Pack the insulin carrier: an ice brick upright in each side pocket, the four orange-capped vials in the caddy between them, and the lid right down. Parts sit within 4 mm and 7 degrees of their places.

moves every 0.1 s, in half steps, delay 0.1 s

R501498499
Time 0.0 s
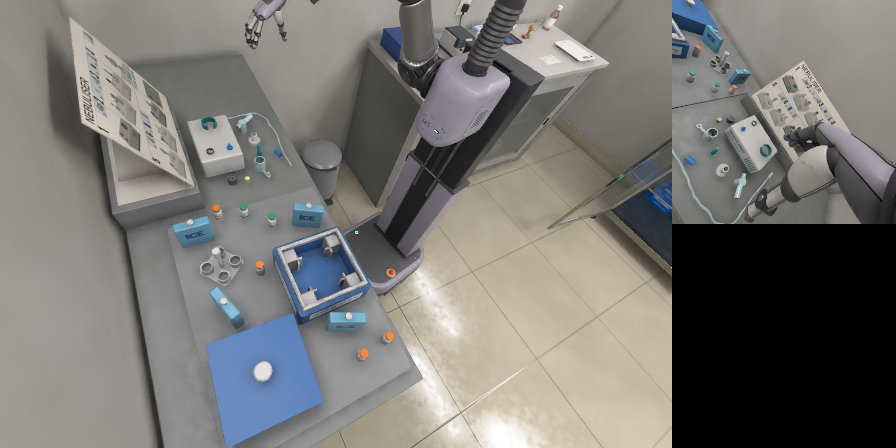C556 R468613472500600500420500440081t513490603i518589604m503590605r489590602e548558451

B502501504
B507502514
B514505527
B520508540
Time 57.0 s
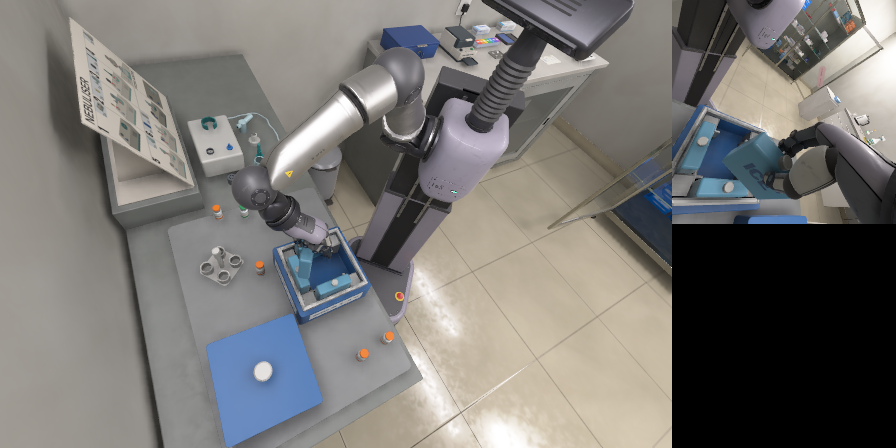C556 R508639330500600499600500498021t513522604i520555605m505555605r492536547e537566370

R580506546501450498500e576480492
R580516546501450498500e577486490
R579528545501450498500
R574544541500454500500
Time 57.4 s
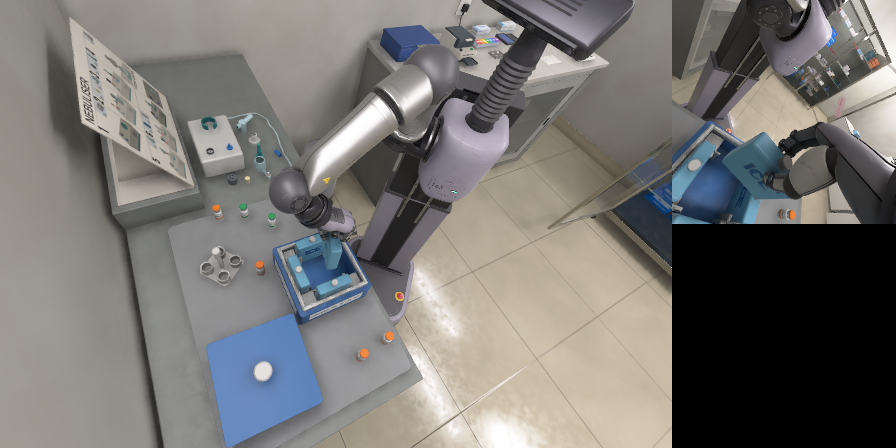C556 R519641336501600500597500523021t513522604i520555605m505555605r492536547e547564369

R565554536500460500500
R548554526500470500500
R530546516
R514534507
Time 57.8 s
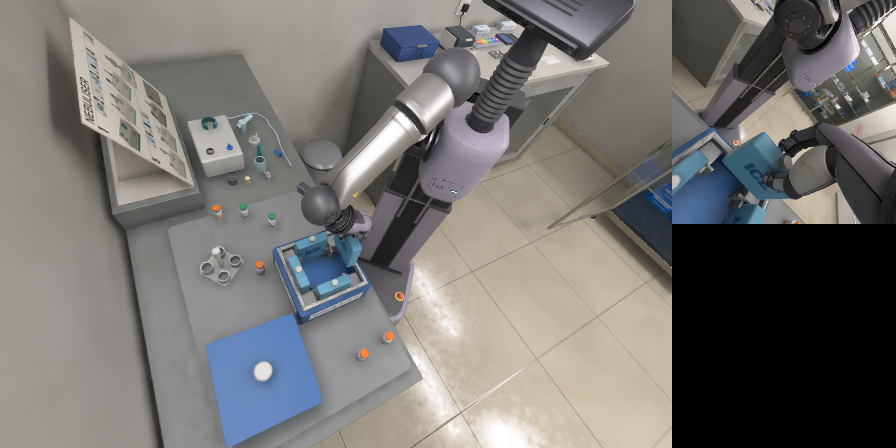C556 R529649341501600500590500543021t513522604i520555605m505555605r492536547e555563367

R507522505500496500500
hold
R503502502
hold
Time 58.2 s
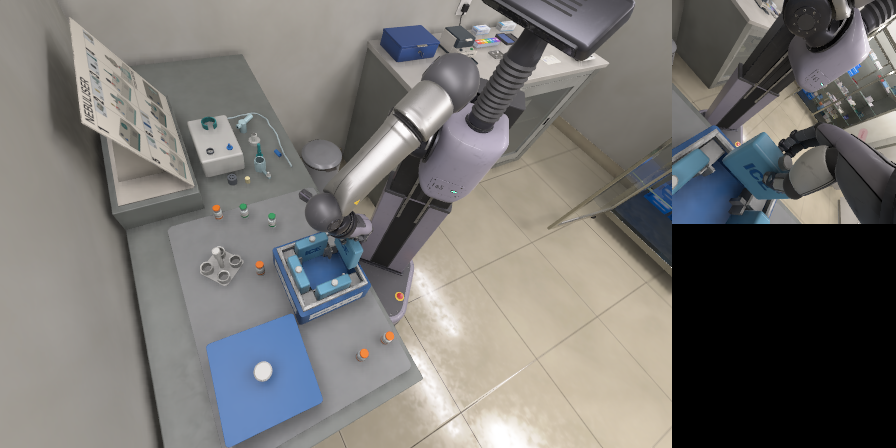C556 R530653342501600500589499545021t513522604i520555605m505555605r492536547e555565366

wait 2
R504504501
R506514502501498503500
R506530502
R503546502
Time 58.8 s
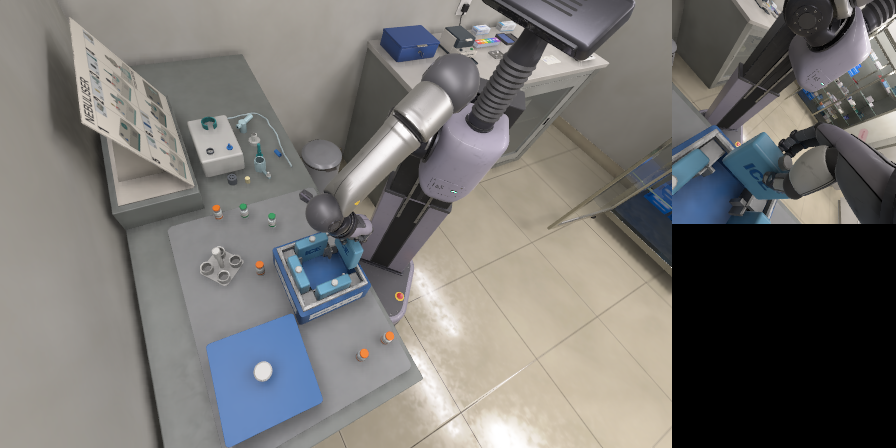C556 R530654342501600500589500546021t513522604i520555605m505555605r492536547e555565365

R502562501500500500500
R502572501
R503570499
R503560499
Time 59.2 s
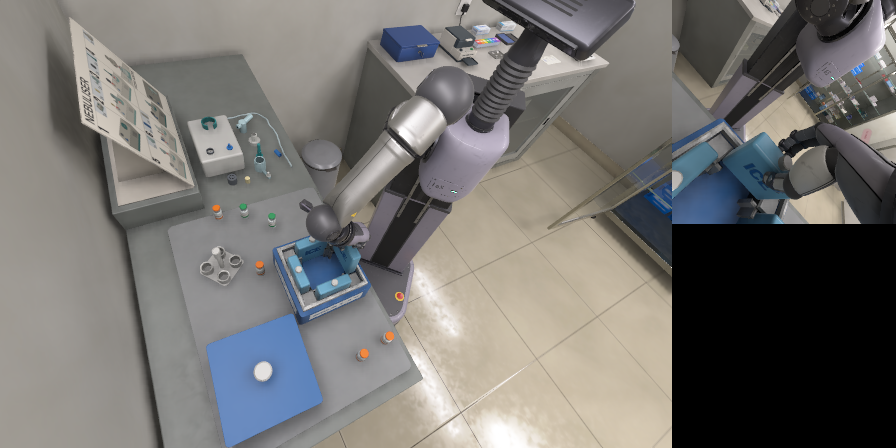C556 R530665342500600500589500546021t513522604i520555605m505555605r492536547e552570360

R503544499e478522482
R502532501
hold
hold
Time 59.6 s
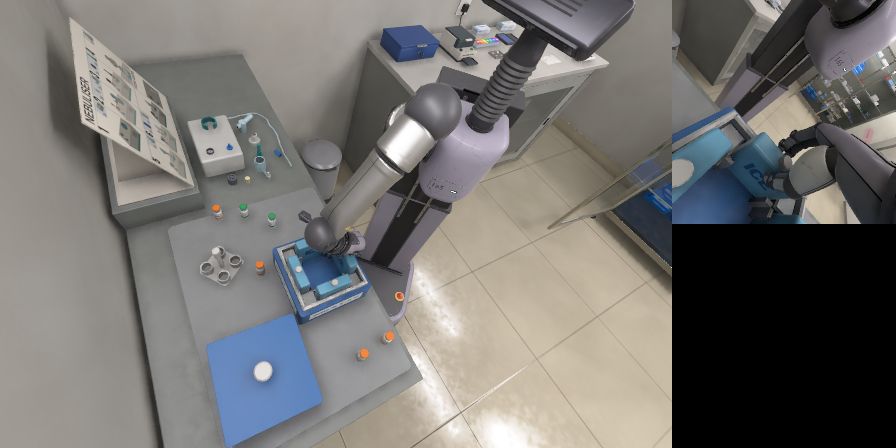C556 R530672342500600500589500546021t513522604i520555605m505555605r492536547e549573357

hold
hold
Rt500514496i499493498m500493498
R502496501t500505499i500498499m500498499
Rt500499500i500501500m500501500
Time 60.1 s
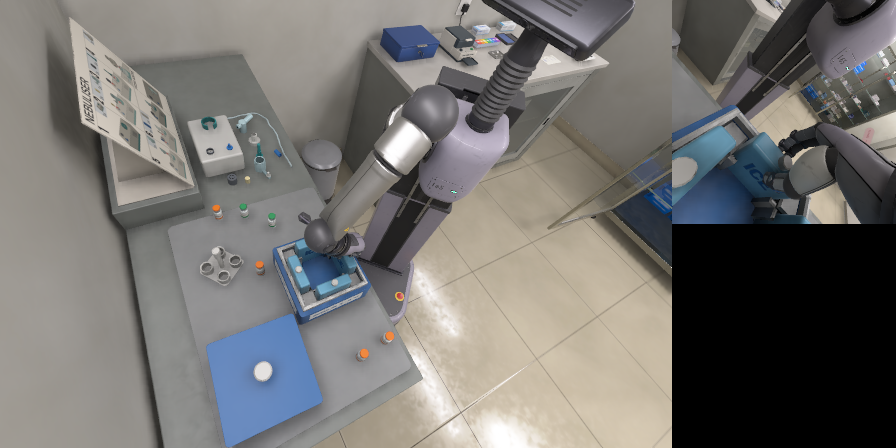C556 R530674342500600500589500546021t513521604i520555605m505555605r492536547e548573357

R503492499t500498500i500502500m500502500
R504478501t500497500i500503500m500503500
R505462496500502500500t501500500i500501500m500500499
R514448483498510499500t500496500i500504500m500505500r500500501
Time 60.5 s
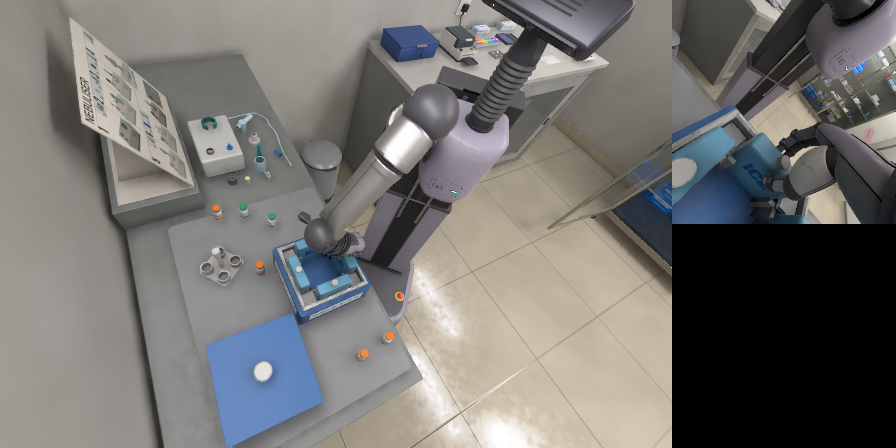C556 R530672342500600500589500546027t512519604i520558605m505558605r492536547e550572358

R525440464497520498500t500497500i500504500r500499504
R539444440494532498500r500499504
R551456423492542497500r500499505
R556470415492546497500r500499504
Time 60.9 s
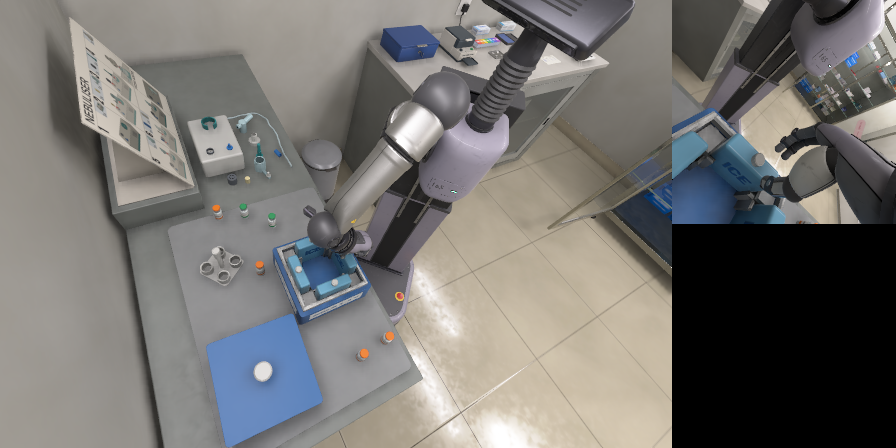C556 R533664337501600498593500538033t513516605i520562605m505562605r492535550e553569360

R557482411491548499500r500499504
R558492409491550499500e514498500
R558502409488550499500e501498503
R558510409488550499500e498500499
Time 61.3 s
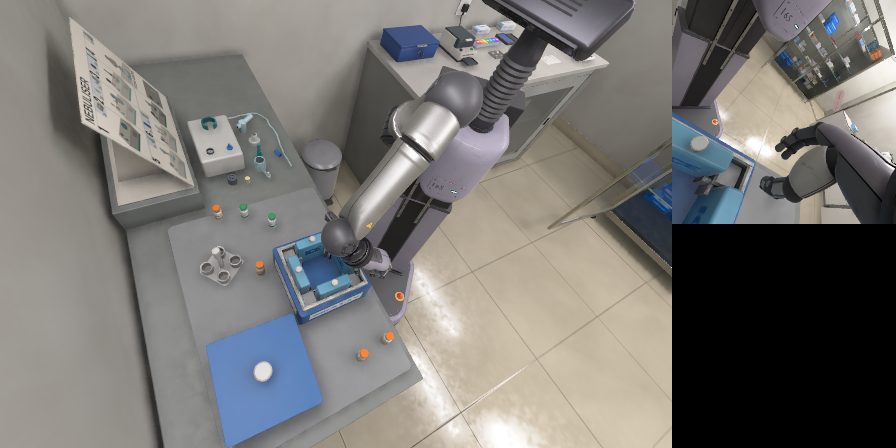C556 R542660323500600494599500512034t512516604i520562605m505562605r492534555e557569361

R558520409490550500500e496506495
R558532409490550500500e495514487
R559546412490550500500e500522476
R552562422492544502500e502532465
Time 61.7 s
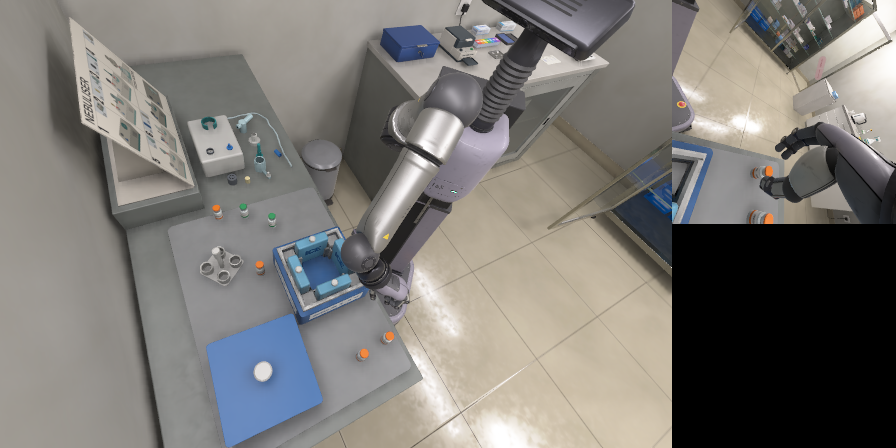C556 R551663307498599488599501483034t512516604i520562605m505562605r492534555e557569360

R543574438493536503500
R530570457494524501500
R516558477
R507538490497506501500
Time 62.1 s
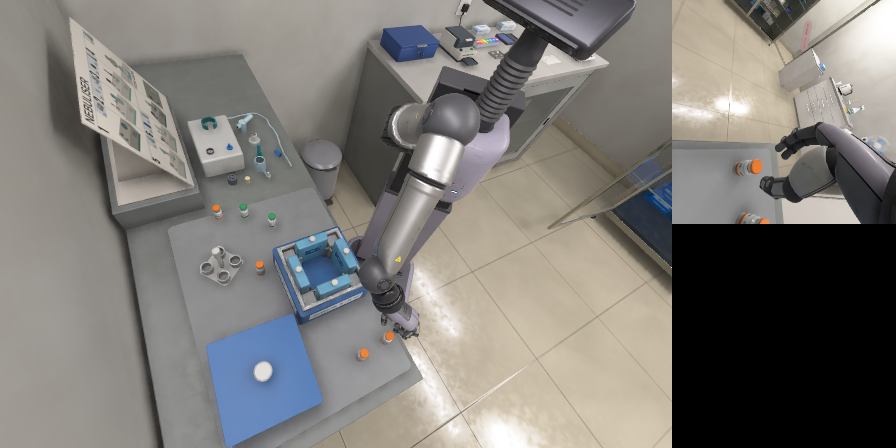C556 R559674296494599486593500462034t512516604i520562605m505562605r492534555e557575354

R504524498
hold
hold
hold
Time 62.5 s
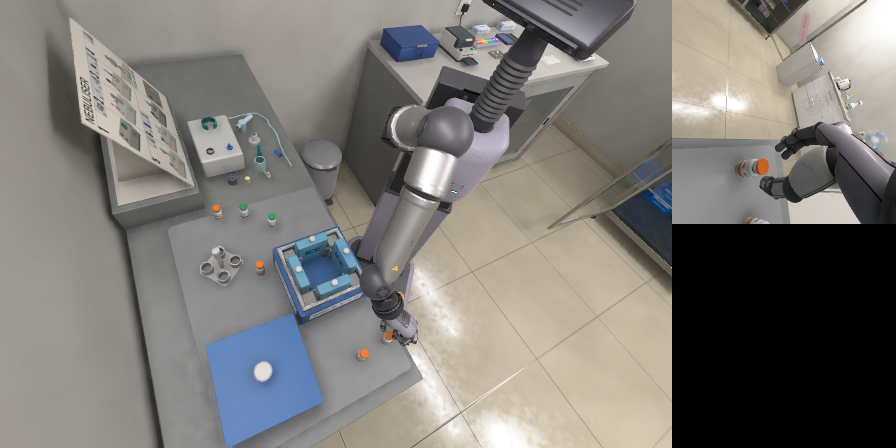C556 R559679294494599485592500460034t512516604i520562605m505562605r492534555e556578351

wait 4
R499500502
hold
hold
R502498501
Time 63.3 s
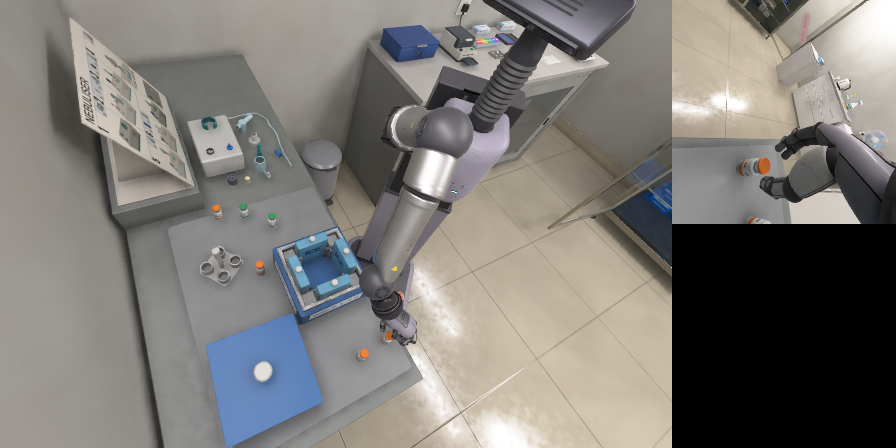C556 R559679294494599485592500460034t512516604i520562605m505562605r492534555e556578351

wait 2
R503518499499500502500
R503538499
R503550499
R501552498t500505500i500496500m500495500
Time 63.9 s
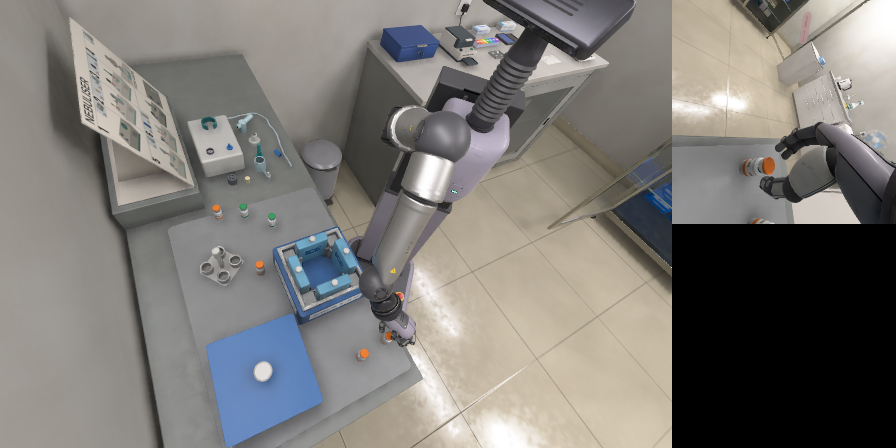C556 R559683294493599484592500460034t512516604i520562605m505562605r492534555e555580350

R500542500
R502532501t500505500i500495500m500495500
Rt500504500i500495500m500494500
Rt500504500i500496500m500495500
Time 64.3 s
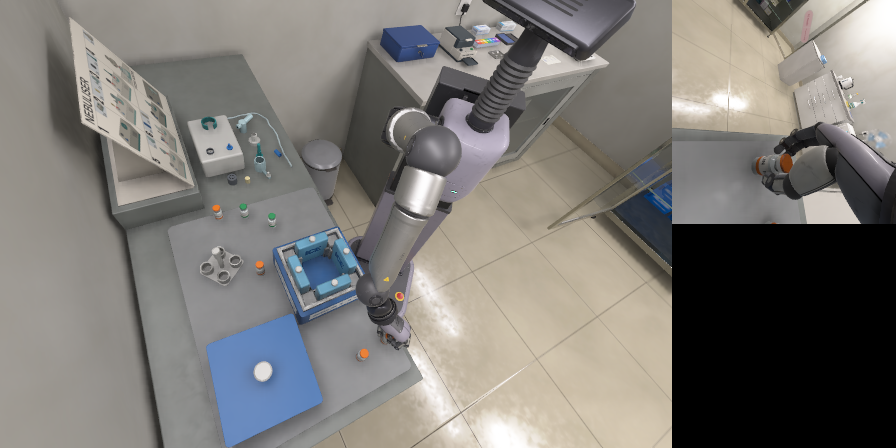C556 R559690294493599484592500460024t513521604i520558605m505557606r492534555e553585347

R502502501t500504500i500495500m500494500
Rt500499500i500495500m500499500
Rt500501500i499500500m500499499
R502498501t501507498i499499499m500497498r500500499
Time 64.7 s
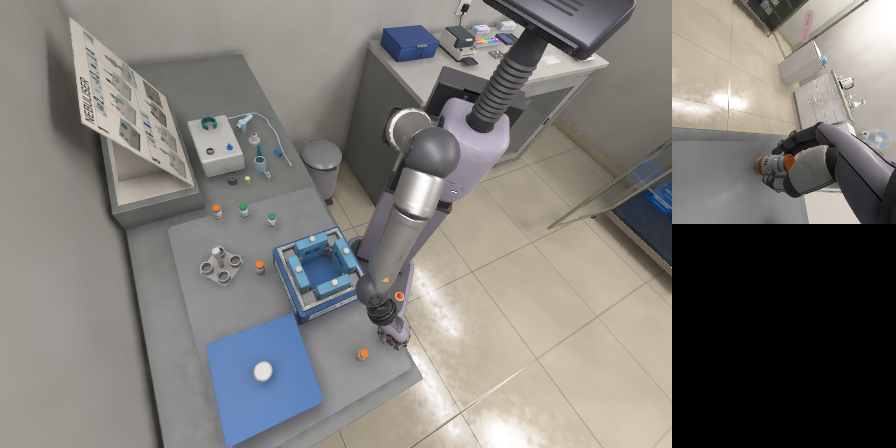C556 R559690294493599484592500460019t512521605i520553606m505553606r492534555e553585347

R502482501t501513497i499497499m500495498r500500497
R502460501
R498428503i500495498m500495498
R489404505499504502500m500494498r500500498
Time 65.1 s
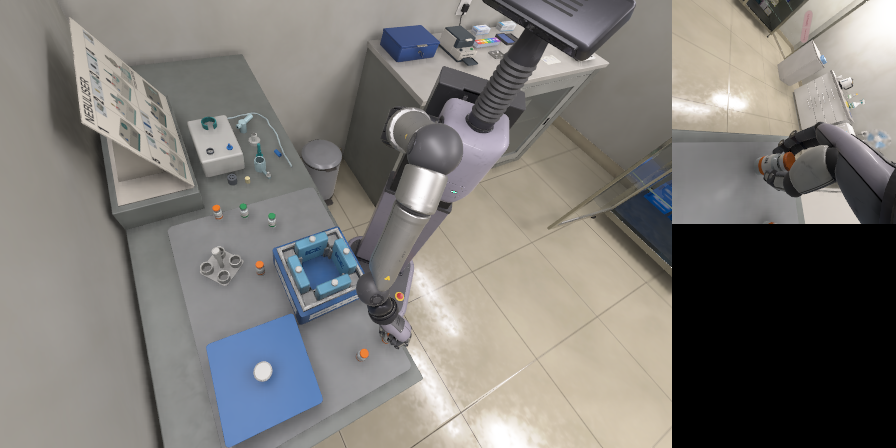C556 R559687294493599484592500460017t513524604i520554606m505553605r492534553e554584348

R464394514500514500500i499494498r500500498e511432554
R437396524500526500500r500500498
R410412532500536500500r500500498
R391428538500542500500t500511497r500500498
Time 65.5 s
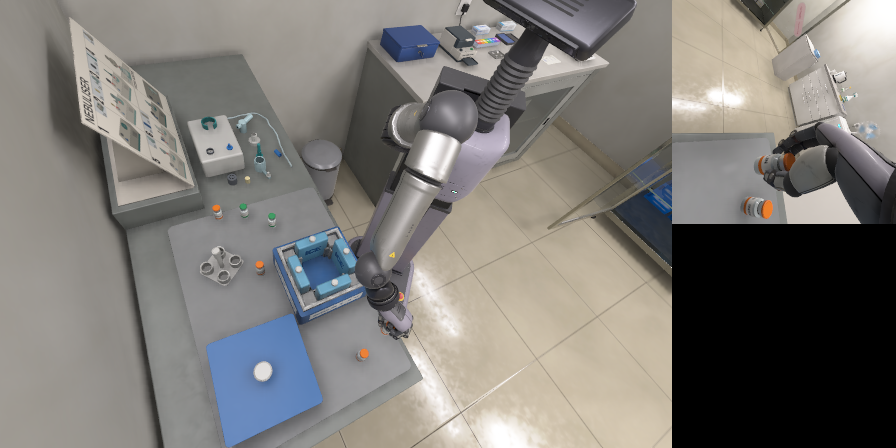C556 R553670296491598485588500452016t513524604i520554605m505553605r492534551e556574355

R379444541500546500500m500494498r500500498
R375456543500548500500r500501498
R373466543500550500500t501512497e463480535
R373474543500550500500e461486531
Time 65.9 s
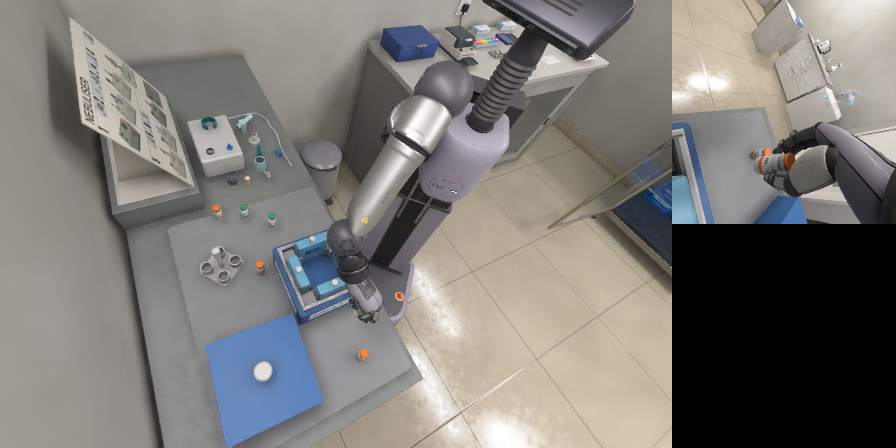C556 R533661303488598487572500431016t513524604i520554605m505553605r492534548e552567363

R373480543500550500500r500501499e461492524
R371484542502550501500e461496517
R371490542502550501500
R370494544502550501500
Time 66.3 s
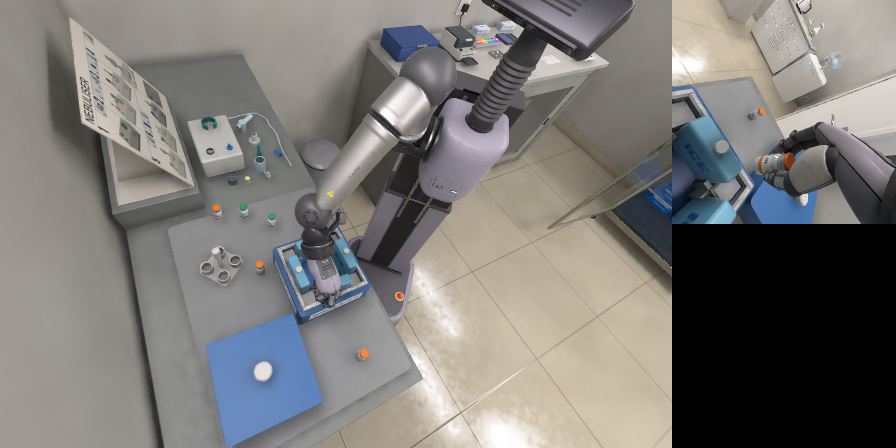C556 R511658310485599491550500413016t513524604i520554605m505553605r492535547e546565368

R372500545499550502500t500513496i499493498m500493497r499501500
R373502543499550502500
R373508543501550503500
R371514542502550501500t501513496e448528498
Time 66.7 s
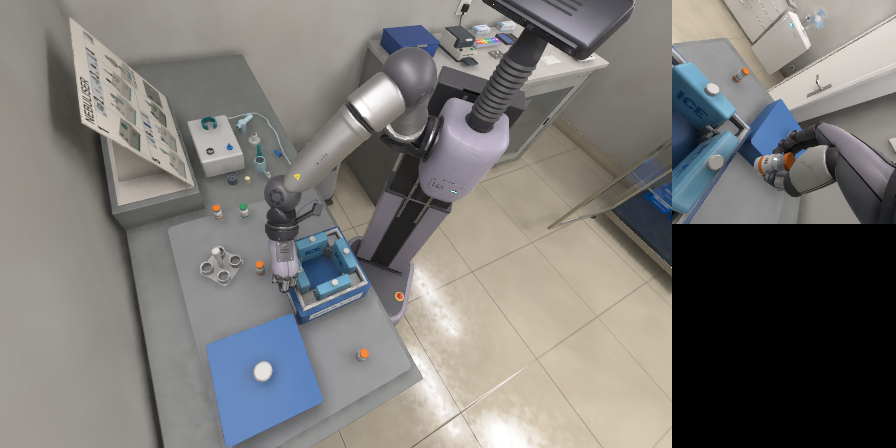C556 R490658317483599496524500403016t512524604i520554605m505553605r491536547e538566369

R373520543502550501500
R373528543500550500500
R375540543499548502500
R383554538499546502500
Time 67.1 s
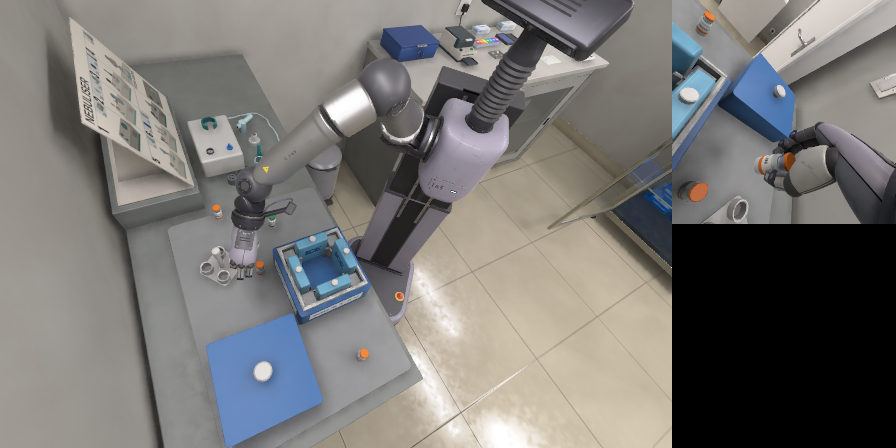C556 R468662324483599501495500400016t513524604i520554605m505553605r491536547e530572368

R410574532501536503500
R439586521501524503500e437560500
R469578513
R488560506
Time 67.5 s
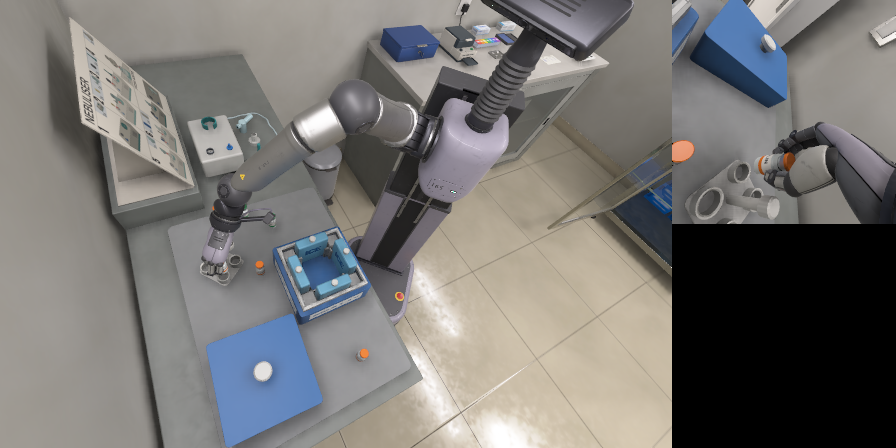C556 R453674329483598505477500403016t513524604i520554605m505553605r491536547e519581366

R499538502500502500500
R503522499
R503510499
hold
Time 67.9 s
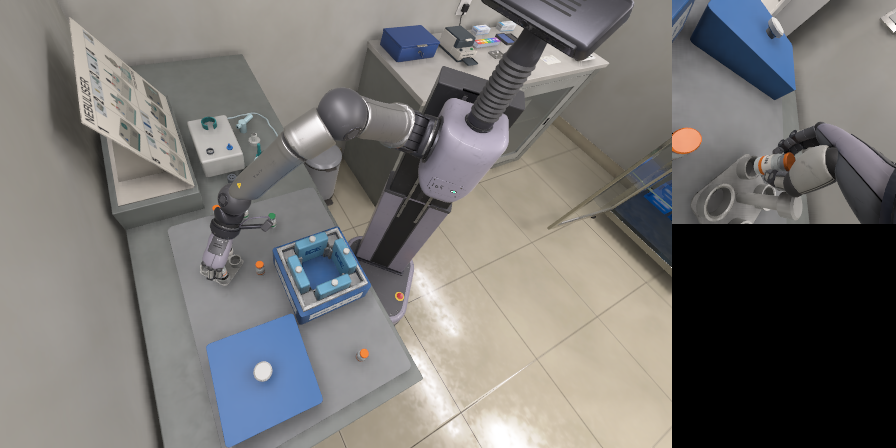C556 R452681330483598505475501403016t513524604i520554605m505553605r491536547e514586367

hold
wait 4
R504496501
hold
hold
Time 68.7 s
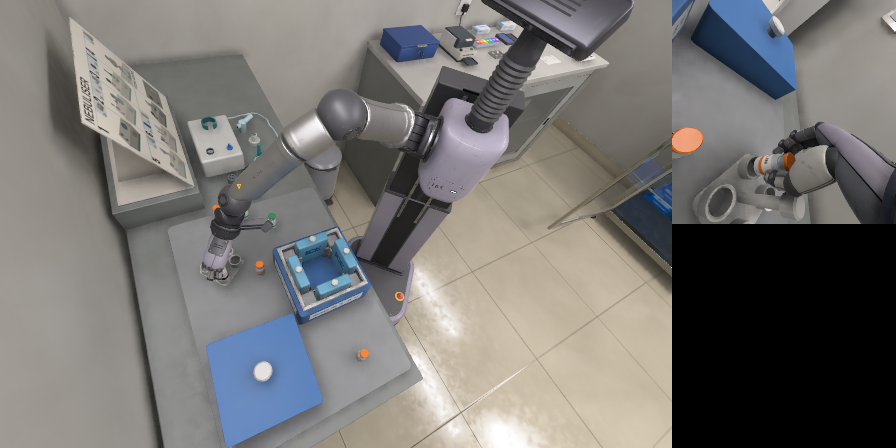C556 R452682330483598505475501403016t513524604i520554605m505553605r491536547e514587367

R503498499
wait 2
R501504503498500499500
R498512503
R498520503497500498500
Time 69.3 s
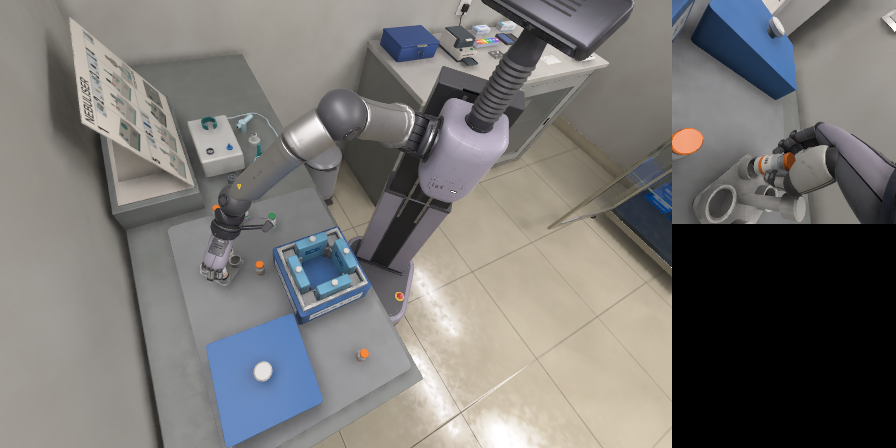C556 R452682330484599504475500403016t513524604i520554605m505553605r491536547e514587367

R499526502
R502528501
R502528501
R504524501
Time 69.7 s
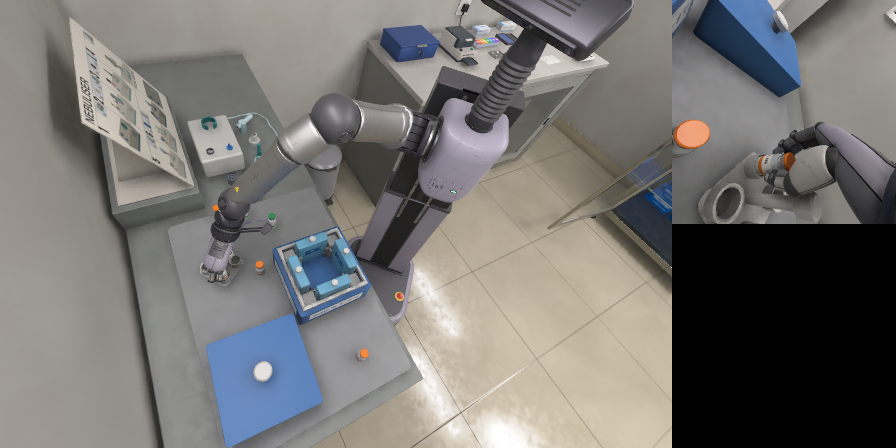C556 R452686330485599503475499403016t513524604i520554605m505553605r491536547e512589367

R503518502
R503512499
R503504499
hold
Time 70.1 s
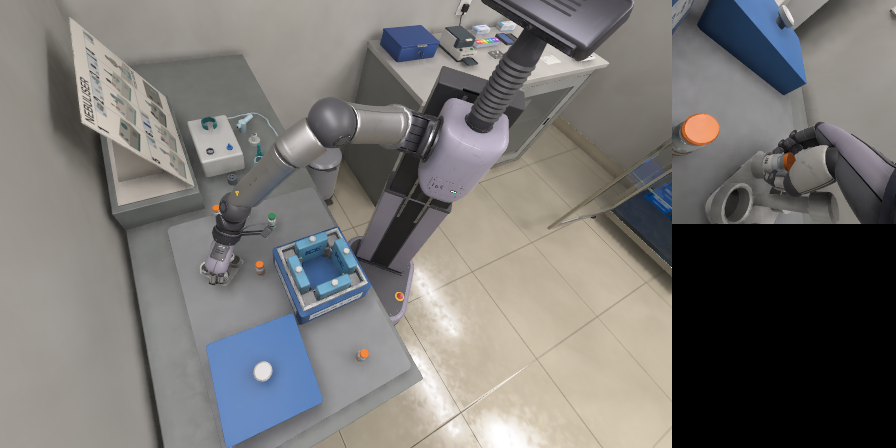C556 R452690330484599503475499403016t513524604i520553605m505552605r491536547e510592367

hold
R502498501t502510497i500496499m499495498
R502496501t501503499i500498499m500498499
Rt500499500i500501500m500501500
R503494499t499498500i500502500m501502500
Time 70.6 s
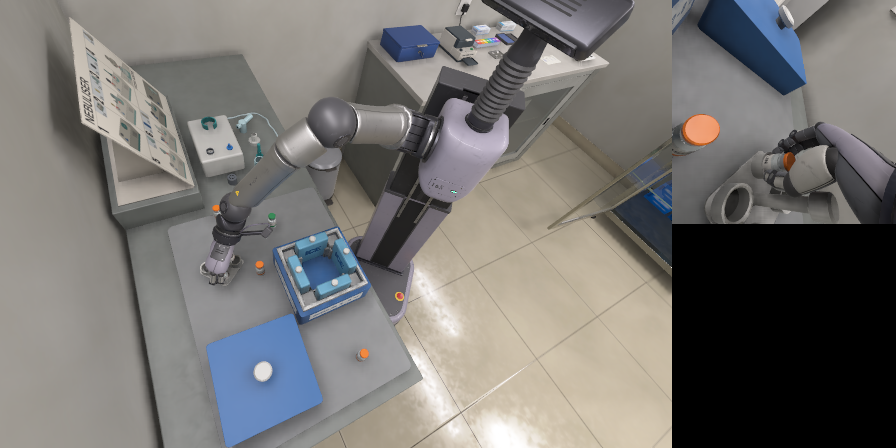C556 R452689330484599503475499403017t513524604i520554605m505552605r491536547e510592367

R504480501t499497500i500503500m500504500
R508462503t499500500i500501500m500501500
R518438505499500494500t500496500i500505500m500506500r500499501
R534422511497498486500t500495500i500505500m500507500r500499504
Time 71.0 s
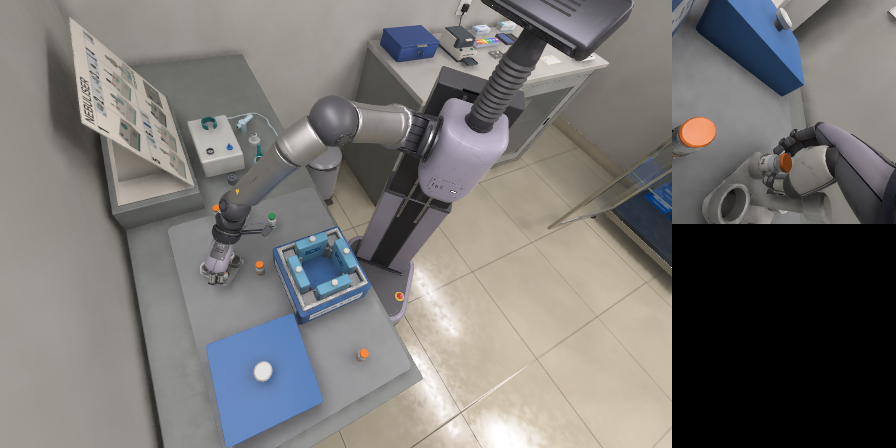C556 R452687330484599503475499403022t512521604i520556605m505556605r491536547e511590367

R561420518494498474500i500505500
R584434527491498464500r500499505
R595466532491498460500r501499504e517454531
R592498529491498460500r501499504
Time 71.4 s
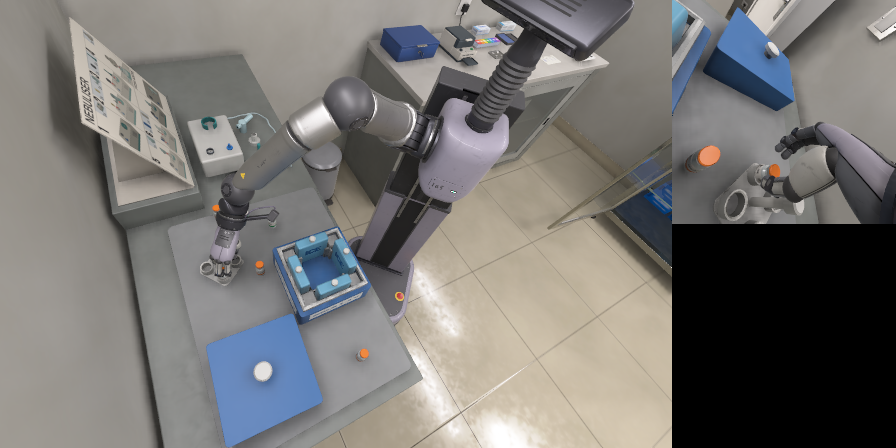C556 R461675332496600500476499403033t512517604i520562605m505562605r491535551e517581369

R568520521494498469500
R542530512496500481500
R524526504
R513520502499500494500
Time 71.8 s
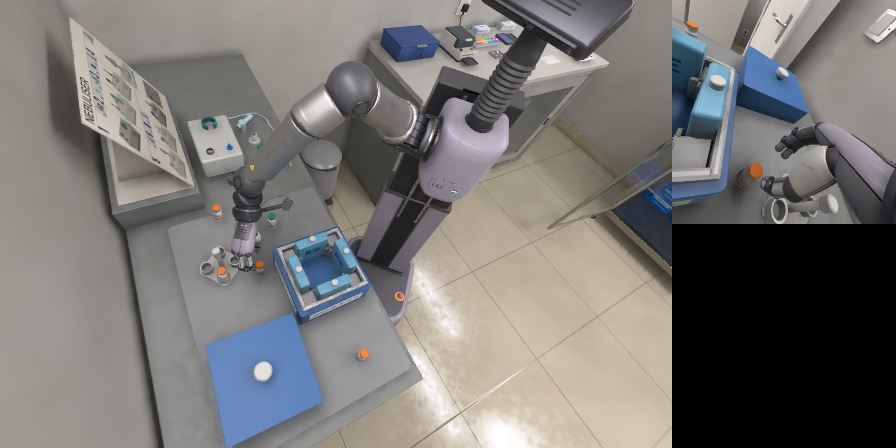C556 R473676336514599496477500403034t512516604i520562605m505563605r492534555e517578373

hold
hold
hold
hold
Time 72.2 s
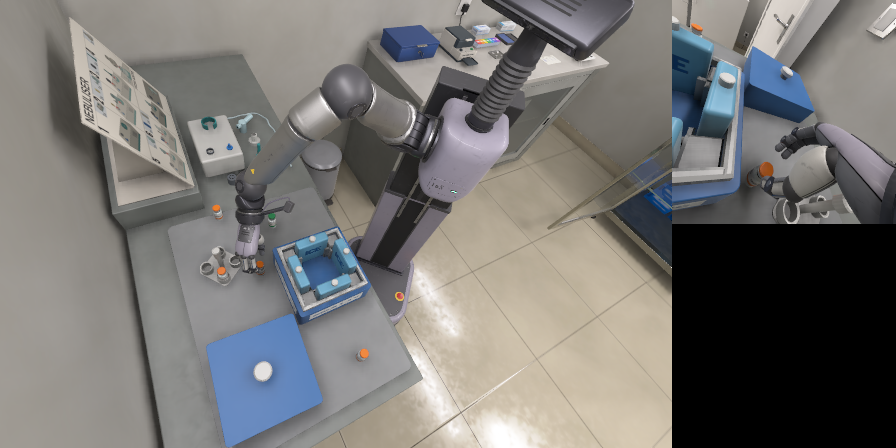C556 R475679336517598496477500403034t512516604i520562605m505563605r492534555e515579373

R503518502
R505538503
R505552503
R504552501t501504500i500497500m500496500
R504542501t501505500i500496500m500495500
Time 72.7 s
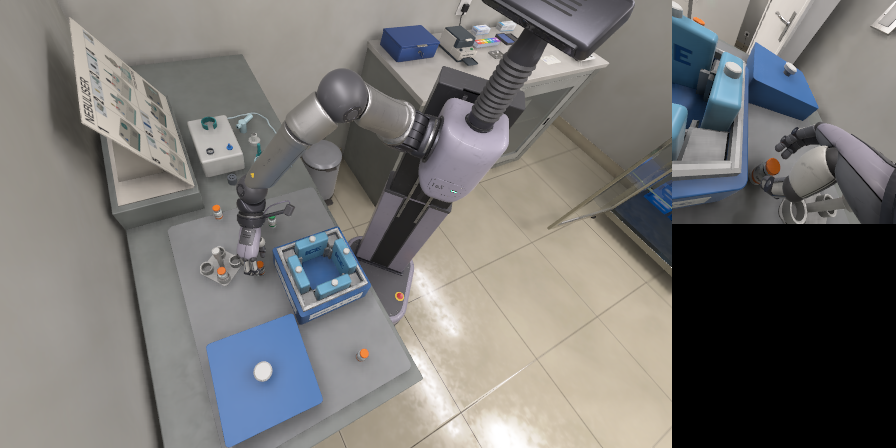C556 R475685336517598496477500403033t512516604i520562605m505563605r492534555e512583373

R503532499i500496500m500495500
R502518501t500504500i500496500m500495500
R502508501t500504500i500496500m500495500
Rt500504500i500496500m500495500
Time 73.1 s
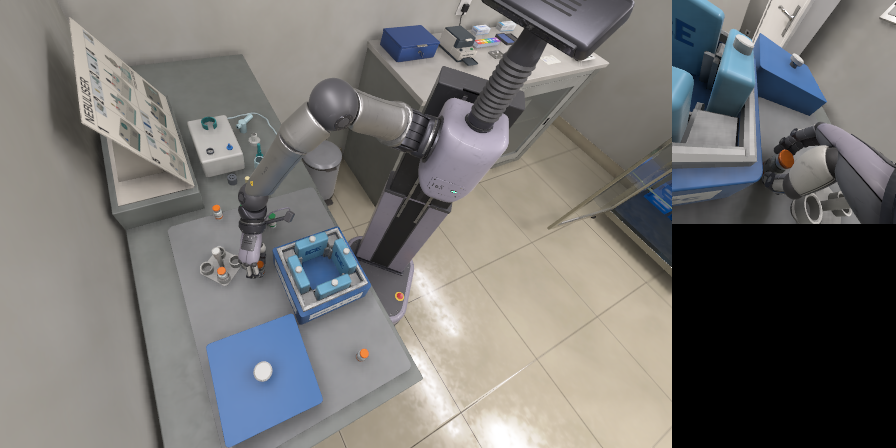C556 R475690336517598496477500403023t513521604i520558605m505557605r492534555e510586372

Rt500504500i500496500m500495500
Rt500499500i500496500m500500499
R503496499i500496500m500500499
R503482499t500504499i499500500m500497499
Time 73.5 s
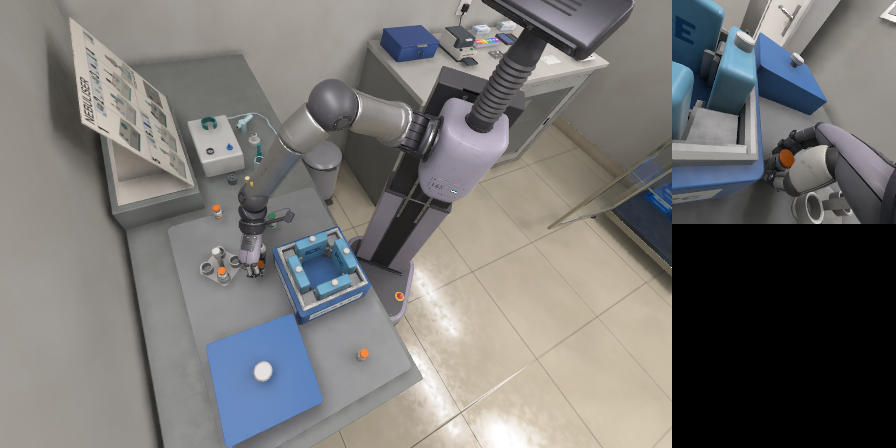C556 R475691336517598496477500403018t513523605i520553605m506554606r492534555e510586372

R500464500t501511498i499499500m500494499r500500499
R496436502500502500500i499499499r500500497
R491414506500504500500t500511498i499496499m499494498e536450511
R480394511500508500500t500510497i499495498m499493497e542444512
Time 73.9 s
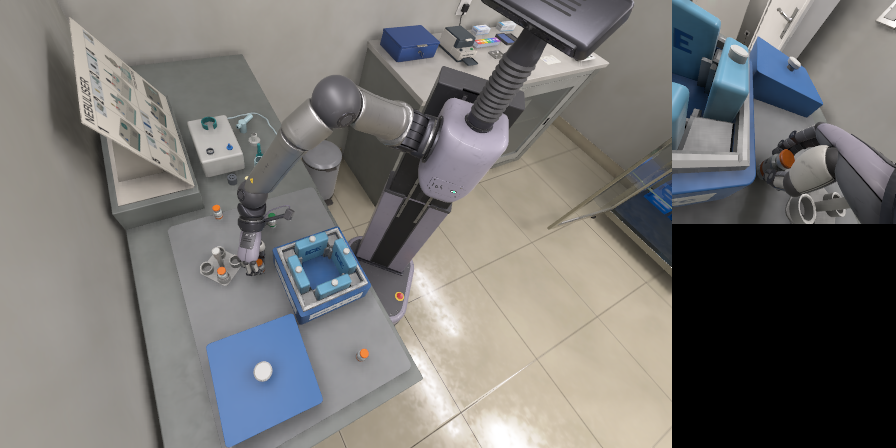C556 R475684336517599496476500403017t513524605i520553605m506553606r492534553e514581373

R467384516500514500500r500500498e544446514
R445386523500520500500r500500498e535458510
R426400529500528500500i500496499r500500498e520476509
R407434535500534500500e494500508
